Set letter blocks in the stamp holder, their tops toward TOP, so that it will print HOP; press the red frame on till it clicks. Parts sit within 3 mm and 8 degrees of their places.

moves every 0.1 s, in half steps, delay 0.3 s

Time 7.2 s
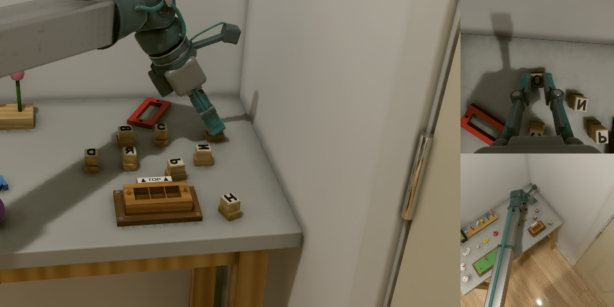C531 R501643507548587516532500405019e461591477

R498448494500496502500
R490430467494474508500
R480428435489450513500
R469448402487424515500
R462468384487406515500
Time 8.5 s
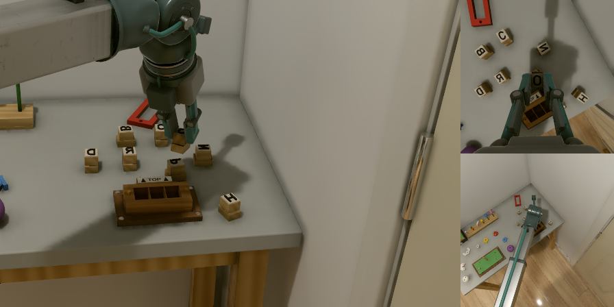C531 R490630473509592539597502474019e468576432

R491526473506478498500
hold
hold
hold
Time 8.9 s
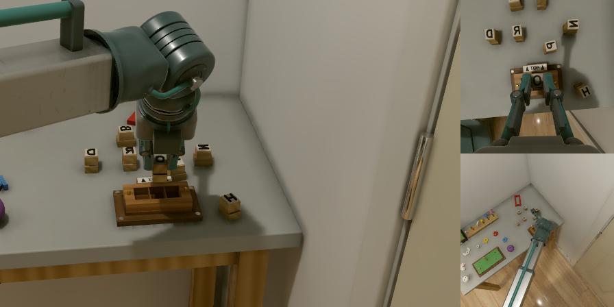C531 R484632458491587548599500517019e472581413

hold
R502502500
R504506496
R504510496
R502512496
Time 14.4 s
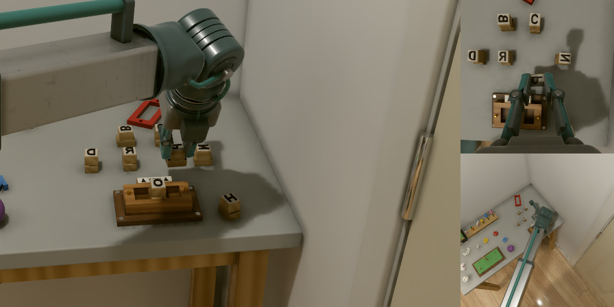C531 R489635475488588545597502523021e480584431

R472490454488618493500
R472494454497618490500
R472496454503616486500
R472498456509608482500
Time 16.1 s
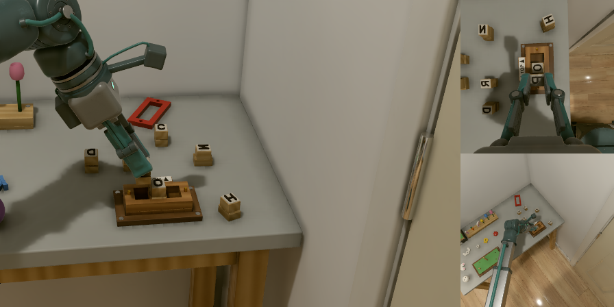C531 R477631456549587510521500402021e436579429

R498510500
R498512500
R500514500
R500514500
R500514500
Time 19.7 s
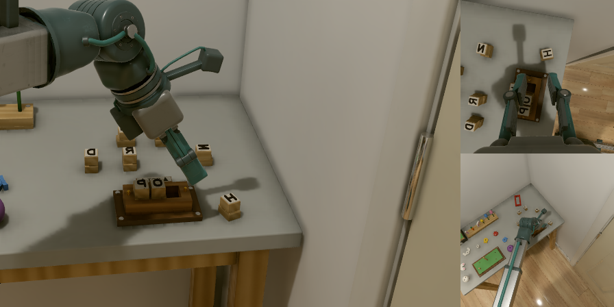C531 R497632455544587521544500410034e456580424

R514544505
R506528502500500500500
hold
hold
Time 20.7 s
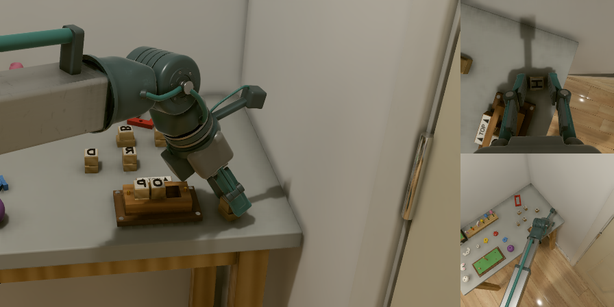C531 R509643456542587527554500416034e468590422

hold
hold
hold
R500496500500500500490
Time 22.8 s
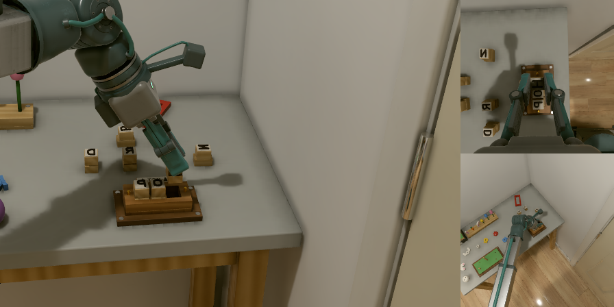C531 R489631459549587511521500402021e447580432

R498508502
R498512502
R500512500
R500514500
R500512500
R500514500
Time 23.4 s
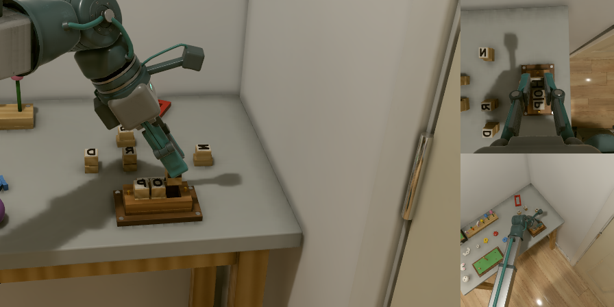C531 R489632459549587511521500402021e447581432

R500512500
R500514500
R500512500
R500512500
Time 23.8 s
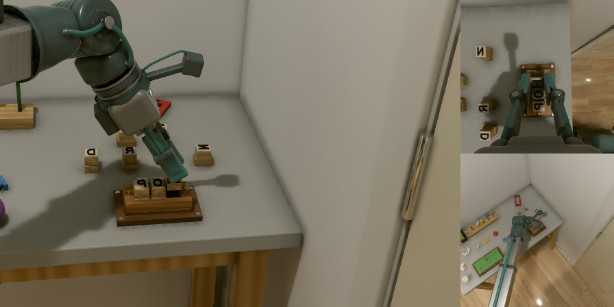C531 R489634459549587511521500402021e447582432

R500512500
R500512500
R500512500
R500516500
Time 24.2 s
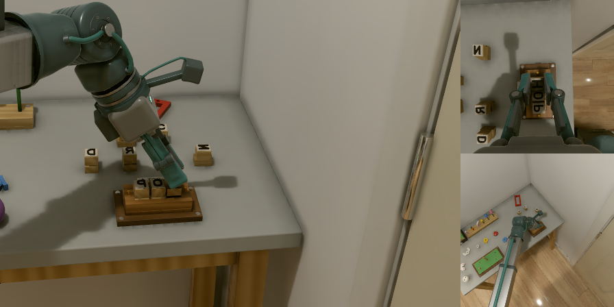C531 R489636459549587511521500402021e447584432

R500512500
R500510500
R500506500
R500504500
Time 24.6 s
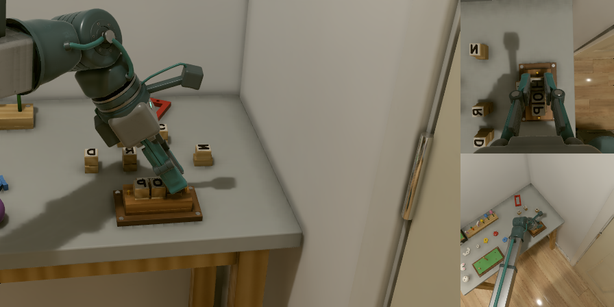C531 R489639459549587511521500402021e447586432

R500502500500500500510
R500502500500500500509
hold
hold
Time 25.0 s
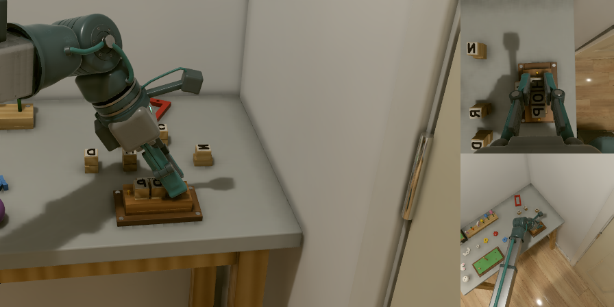C531 R489640459549587511521500402021e447587432

hold
hold
hold
hold
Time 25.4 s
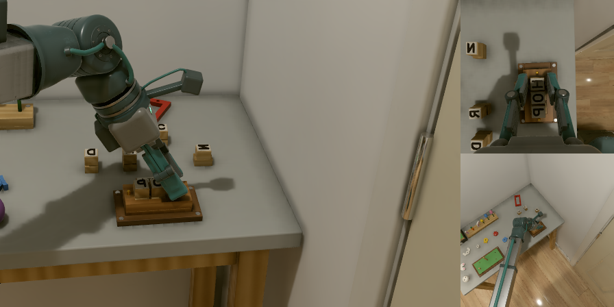C531 R489640459549587511521500402030e447588432

R500476500
R498454508500496500500
R490442538498482504500
R482448571496464508534
R474470605493448510500
R471490623493438510500
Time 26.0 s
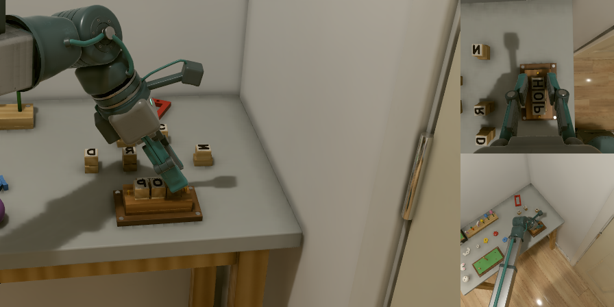C531 R489636459549587511522500402030e447585432

R469504630496434508500
R467512632498434506500
R467514634502434502500
R467516632504434500500
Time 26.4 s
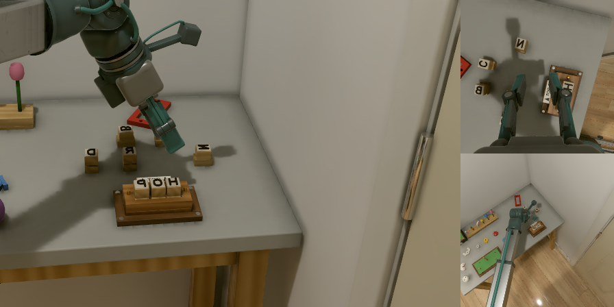C531 R485631476539590521549499413042e448578442

R469516632506434498500
R469518630508436498500
R469524623510442497500
R474532609510450497500
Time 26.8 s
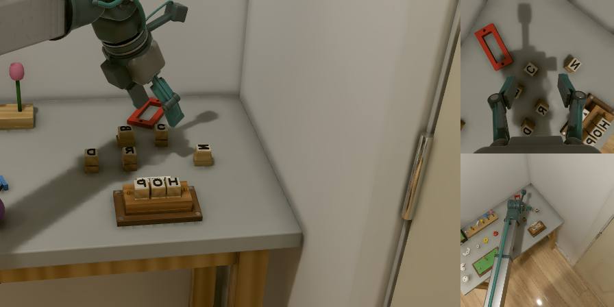C531 R480633498528590534578500438064e451580456

R484546581508466496500
R493554554504478498500
R498554528502490498500
R499542514
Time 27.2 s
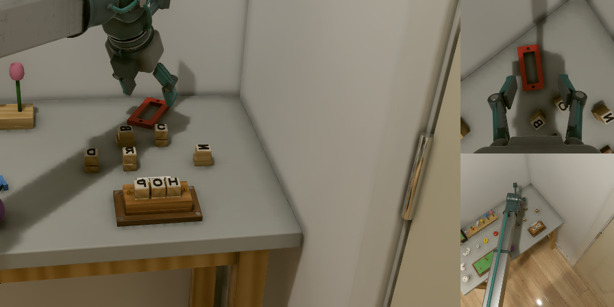C531 R475638519516588545594500466064e453584470

R500528506
hold
hold
hold
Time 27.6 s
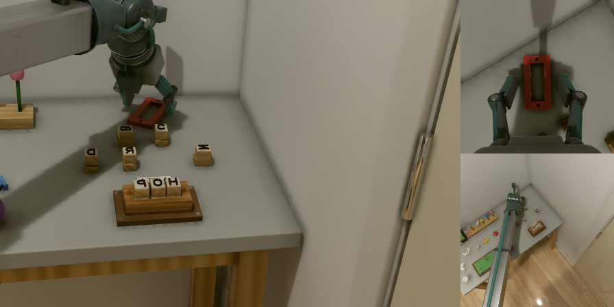C531 R475646524514587548596500472064e455592475

hold
R500500500500500500467
hold
hold
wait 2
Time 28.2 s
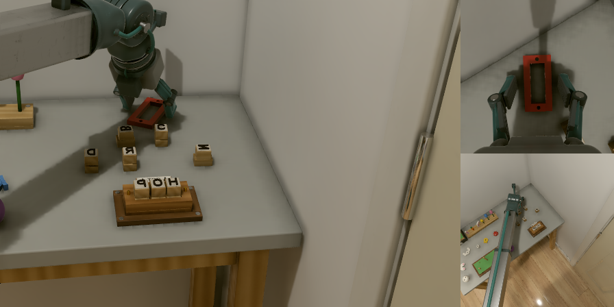C531 R475647524514587548596500472064e454594475

hold
hold
hold
R500486500
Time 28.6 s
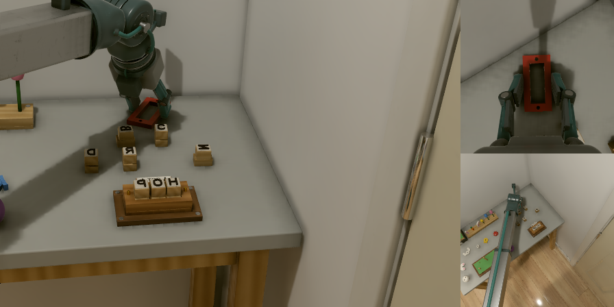C531 R475647524514587548596500472043e454594475

R500460500
R503436482498508502500
R509424450496522504500
R513434415494538504500
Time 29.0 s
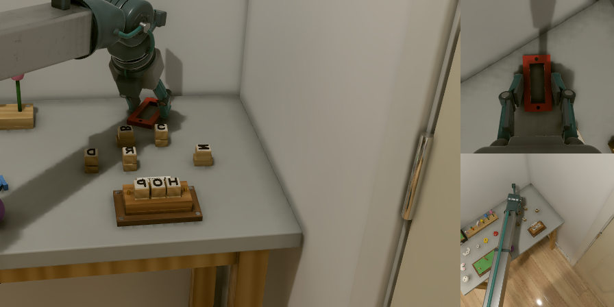C531 R475647524514587548596500472043e454594475

R516454387492550504500
R519476371490558503500
R521488365492562504500
R522492363494564502500
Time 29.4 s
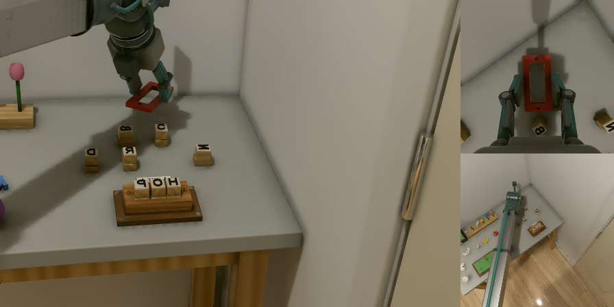C531 R476636518517588545593501463043e453583471

R519494365496564500500
R519496365498564496500
R521498365500566494500
R521498367502564492500
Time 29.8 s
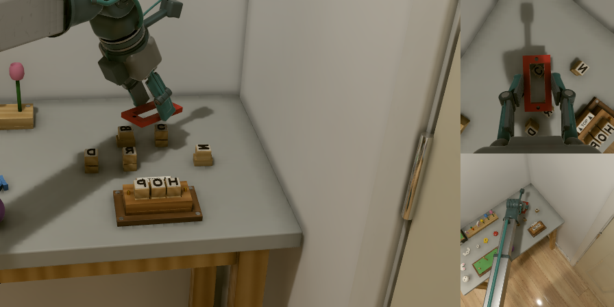C531 R479632496529590533575500434043e449579456

R519500377504558492500
R514506399504548492500
R510516424504536492500
R507518452502524494500
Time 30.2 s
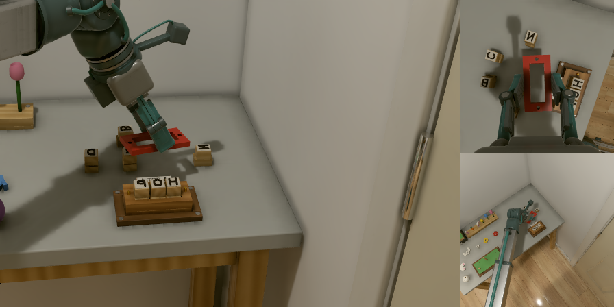C531 R482632473541589519546499411043e445579441

R505514476
hold
R500502498
hold
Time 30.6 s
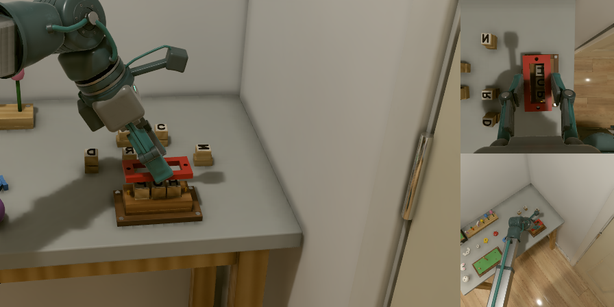C531 R484634459548587511523500403043e442582431

hold
R500502500
R500506500
R498508500
R498512500
R498512500
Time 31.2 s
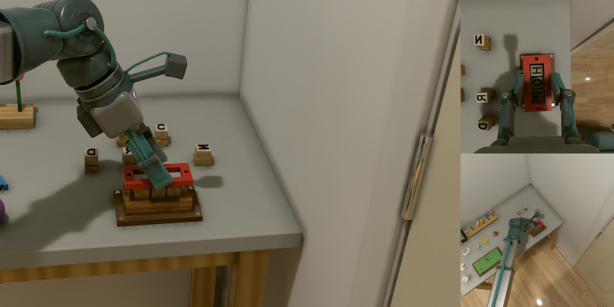C531 R484635457549587510521500402043e442583431

R500514500
R500512500
R500512500
R500514500
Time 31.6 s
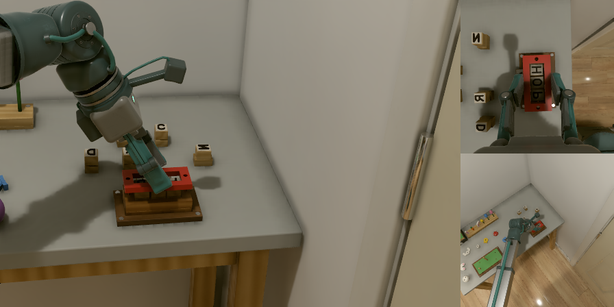C531 R484636457549587510521500402043e442584431

R500514500
R500512500
R500508500
R500506500500500500510
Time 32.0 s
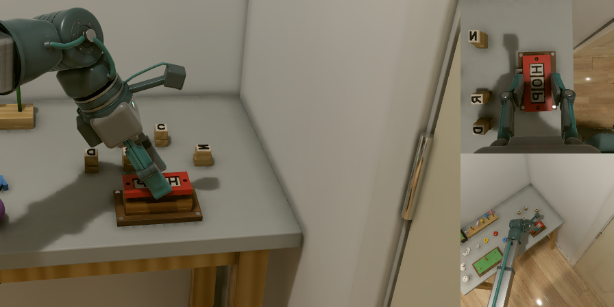C531 R484638457549587510521500402043e442586431

R500504500500500500509
hold
hold
hold
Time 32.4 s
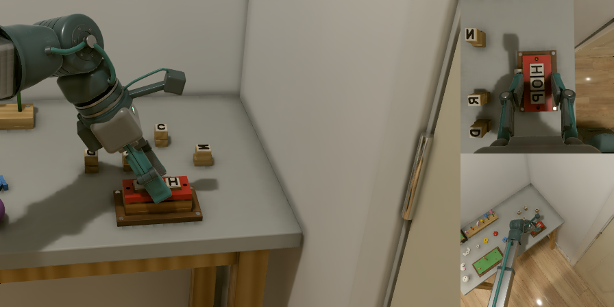C531 R484640457549587510521500402043e442587431

hold
R500496500
R502492500
R502488500
R504486500
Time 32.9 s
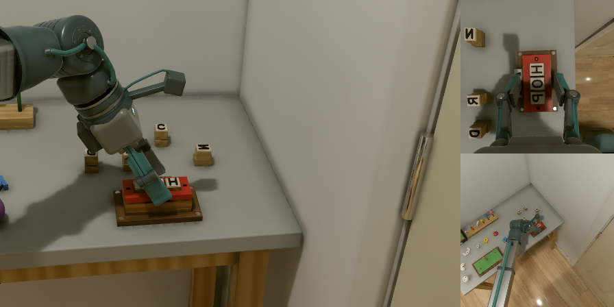C531 R484640457549587510521500402052e442588431

R504486500
R504488500
hold
hold
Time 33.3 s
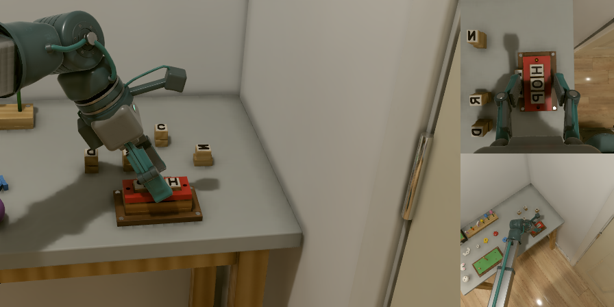C531 R484639457549587510521500402052e442586431

hold
R500498500500500500477
hold
hold
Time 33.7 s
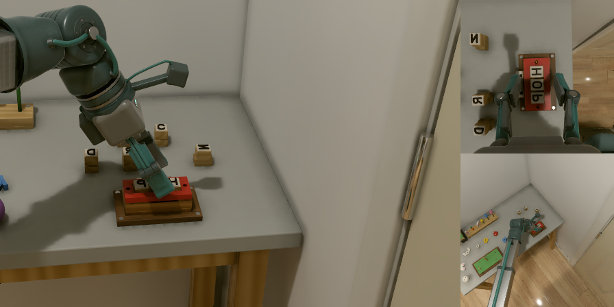C531 R484637457549587510521500402052e443585431

hold
hold
hold
hold
R500504500
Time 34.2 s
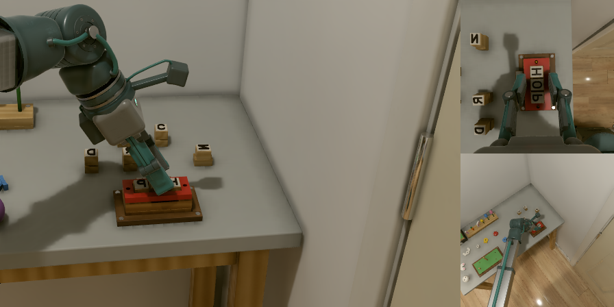C531 R484637457549587510521500402029e443585431

R500506502
R500510502
R500514500
R500516500500500502500
R500516498
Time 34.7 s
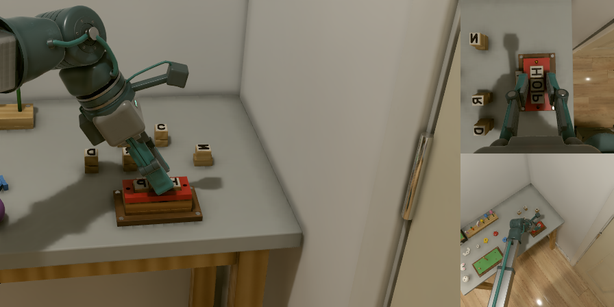C531 R484638458549587510521500402029e443585431

R500522500
R500526500
R500530500498500504500
R500532500
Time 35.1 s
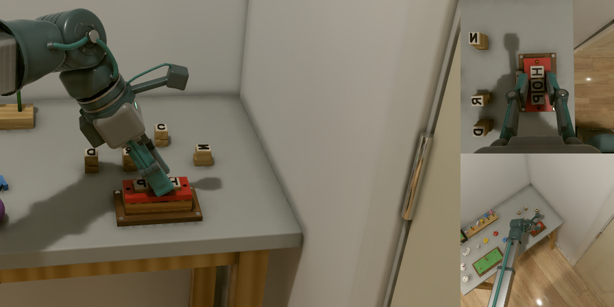C531 R484638458549587511522500402029e443586431

R500534500
hold
hold
R500494500498500504540
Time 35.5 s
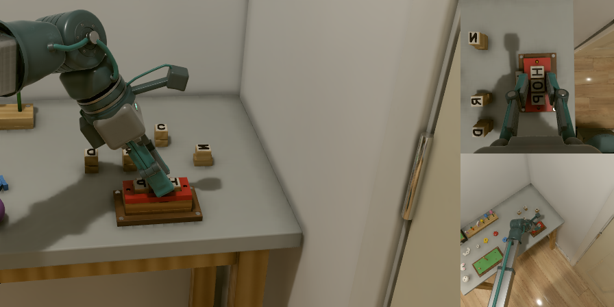C531 R484639458549587511522500402029e443587431

R498458498498500504540
R491422487498500504540
R479394475500500500540
R468396460500500500540
R460406454500500498540
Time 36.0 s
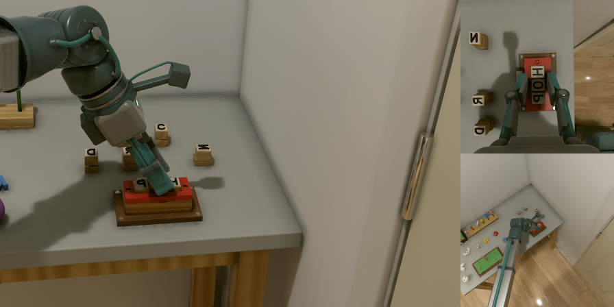C531 R484636458547587510522499402035e443585431

R459418452500500498529
R461428452
R468444460
R474458471500500498500
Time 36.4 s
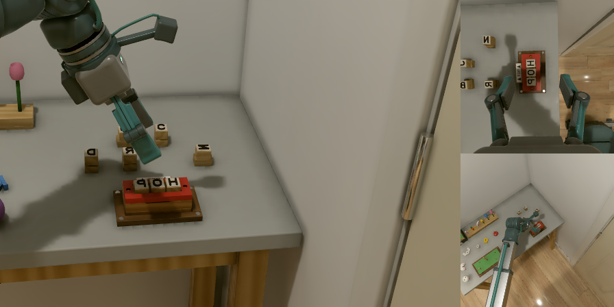C531 R479619452548587510522500402069e439570426

R483474483
hold
hold
R500500500
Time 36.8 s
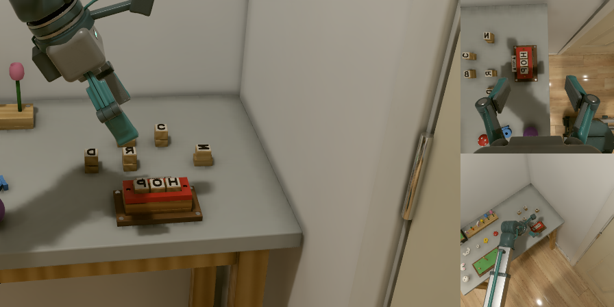C531 R474609445549587510522500402090e433561419

hold
hold
hold
hold
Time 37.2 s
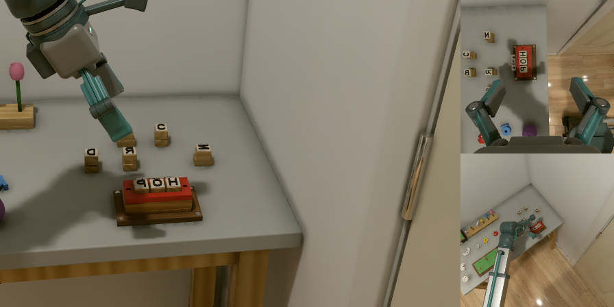C531 R473608445549587510522499402096e432560418

hold
hold
hold
hold
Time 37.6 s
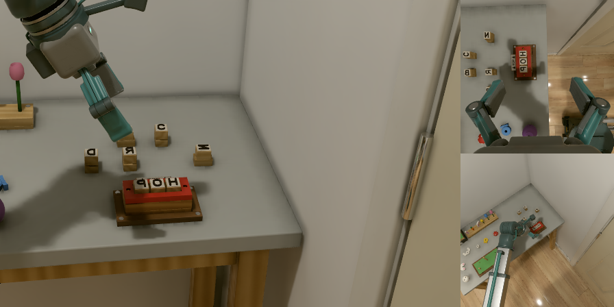C531 R473608445549587510522499402096e431560418

hold
hold
hold
hold
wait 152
done
